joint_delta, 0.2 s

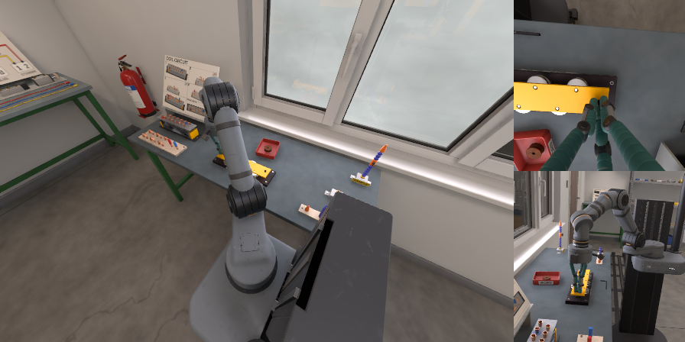R joints 53 -16 33 86 -20 70 -14, 479 -378 56, 1 -1 -100, 68 74 0, 7. Torso joints 628. Base. Head -59 49. Camera -20 102 669, 34 -56 -75, -86 -51 0

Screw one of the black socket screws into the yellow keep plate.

R490515497504503498784493
